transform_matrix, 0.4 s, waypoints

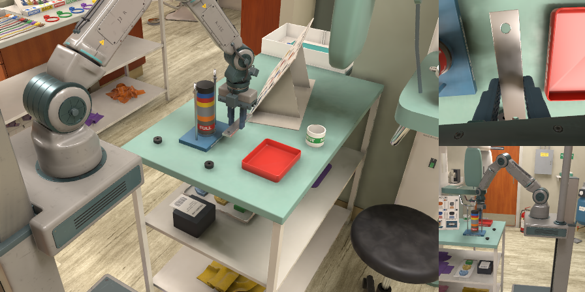R 548 -175 106, -1 0 -100, 3 -100 0, 27. Base. Camera -455 -750 820, 69 44 -57, 54 -84 0
matrix: 1.000 0.030 -0.008 0.548 0.030 -1.000 -0.002 -0.175 -0.008 0.002 -1.000 0.106; gripper: 0.027
base: 0.000 0.000 0.000

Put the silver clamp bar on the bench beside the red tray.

matrix: 1.000 0.030 0.001 0.557 0.030 -1.000 -0.001 -0.173 0.001 0.001 -1.000 0.034; gripper: 0.015
